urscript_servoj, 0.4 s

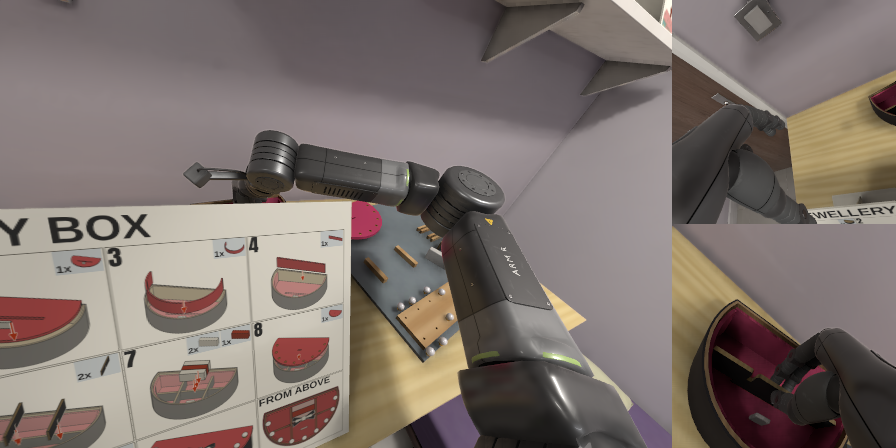R joints 125 44 -99 100 65 -70 67, 652 -194 56, 8 1 -100, 99 -9 8, 0, tips 14 39 124, 23 54 125, 5 54 125, -10 43 56, -22 42 51. L joints 151 17 -67 69 86 -115 52, 510 84 405, 0 0 -100, -100 0 0, 96, tips 15 12 123, 23 -106 124, 6 -106 125, -10 -40 67, -21 -39 60. Torso joints 95. Base. Head -38 22. Camera 232 -58 387, 57 -57 -59, -59 -78 20
servoj([2.1817, 0.7707, -1.7299, 1.7438, 1.1365, -1.2258, 1.1616]) # right
rq_move(255) # right
set_thumb([0.014, 0.039, 0.124]) # right
set_index([0.023, 0.054, 0.125]) # right
set_middle([0.005, 0.054, 0.125]) # right
set_ring([-0.010, 0.043, 0.056]) # right
set_little([-0.022, 0.042, 0.051]) # right
servoj([2.6283, 0.3013, -1.1615, 1.2022, 1.4926, -2.0082, 0.9018]) # left
rq_move(0) # left
set_thumb([0.015, 0.012, 0.123]) # left
set_index([0.023, -0.106, 0.124]) # left
set_middle([0.006, -0.106, 0.125]) # left
set_ring([-0.010, -0.040, 0.067]) # left
set_little([-0.021, -0.039, 0.060]) # left
set_torso([0.095])
set_base([0.000, 0.000, 0.0000])
set_head([-0.6705, 0.3871])

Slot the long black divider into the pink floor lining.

servoj([2.1601, 0.7729, -1.7359, 1.7520, 1.1125, -1.2137, 1.1777]) # right
set_thumb([0.016, 0.057, 0.117]) # right
set_index([0.021, 0.044, 0.121]) # right
set_middle([0.005, 0.045, 0.121]) # right
set_ring([-0.011, 0.042, 0.056]) # right
set_little([-0.021, 0.041, 0.051]) # right
servoj([2.6279, 0.3009, -1.1620, 1.2006, 1.4920, -2.0076, 0.9005]) # left
set_middle([0.005, -0.106, 0.125]) # left
set_ring([-0.010, -0.040, 0.066]) # left
set_base([0.000, 0.000, 0.0002])
